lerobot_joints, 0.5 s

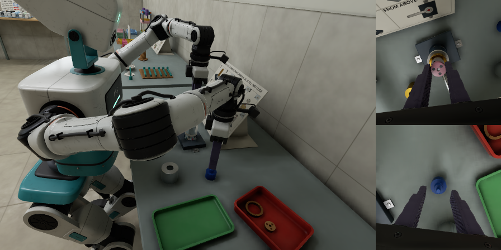R joints 119 30 -110 90 115 -86 70, 486 -147 79, 0 0 -100, -27 -96 0, 48. L joints 130 19 -105 88 127 -92 67, 428 60 169, 0 0 -100, 4 -100 0, 27. Torso joints 216. Base. Camera 329 -649 530, 10 84 -53, 99 -6 9
{"right_j1.pos": 119.3, "right_j2.pos": 30.1, "right_j3.pos": -110.2, "right_j4.pos": 89.9, "right_j5.pos": 115.1, "right_j6.pos": -85.7, "right_j7.pos": 69.8, "right_grip.pos": 37, "left_j1.pos": 129.7, "left_j2.pos": 18.9, "left_j3.pos": -104.8, "left_j4.pos": 87.9, "left_j5.pos": 127.0, "left_j6.pos": -91.5, "left_j7.pos": 66.8, "left_grip.pos": 21, "t1.pos": 216.0, "forward.pos": 0.0, "left.pos": 0.0, "turn_left.pos": 0.0}

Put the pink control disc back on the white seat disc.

{"right_j1.pos": 117.0, "right_j2.pos": 30.5, "right_j3.pos": -111.0, "right_j4.pos": 91.4, "right_j5.pos": 112.9, "right_j6.pos": -83.2, "right_j7.pos": 70.7, "right_grip.pos": 37, "left_j1.pos": 129.0, "left_j2.pos": 19.3, "left_j3.pos": -105.1, "left_j4.pos": 88.9, "left_j5.pos": 126.2, "left_j6.pos": -90.6, "left_j7.pos": 67.2, "left_grip.pos": 0, "t1.pos": 215.9, "forward.pos": 0.0, "left.pos": 0.0, "turn_left.pos": 0.0}
